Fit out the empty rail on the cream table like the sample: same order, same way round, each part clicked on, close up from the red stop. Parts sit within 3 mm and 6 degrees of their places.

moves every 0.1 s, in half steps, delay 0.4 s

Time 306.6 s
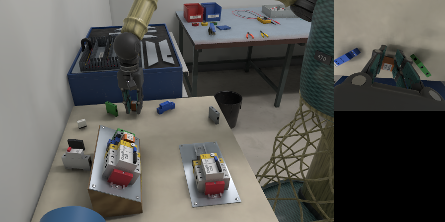C534 R468628454500600500401500513026e518498534

R564486427500592500500e517442401
R565486425501594498500
R565486423501598498500
R566486421500600500500e543440375
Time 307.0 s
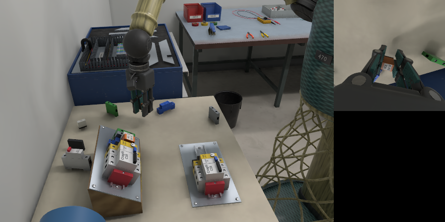C534 R480623439499600500427499569026e521484517

R568486421500600500500e550444375
R568486421500600500500e559450373
R568486421500600500500e567454373
R568488421500600500500e574462377
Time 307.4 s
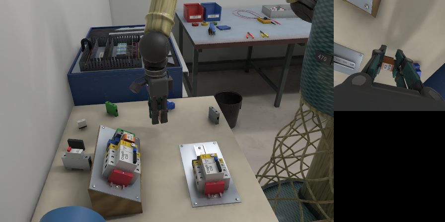C534 R495620422500600500492500600026e528470491

R568486421500600500500e579468383
R567486423500598500500
R559492431500588500500
R550500441498574499500
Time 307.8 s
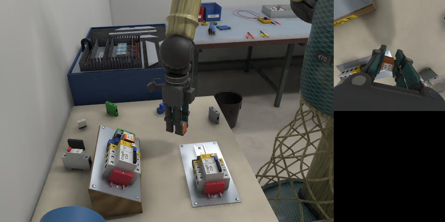C534 R510618405500600500563500578026e543460463

R532512461498548499500e533504451
R516520482498524499500e500512479
R505516495e488510497
R500506500500502500500e494504500
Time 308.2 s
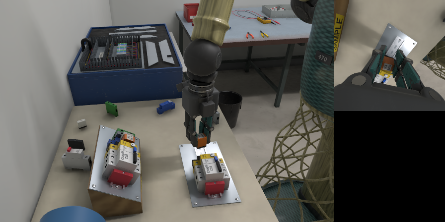C534 R522616391500600501596500528026e557456444

Re498502501
R502498501500500500500
R500500500
R501504498
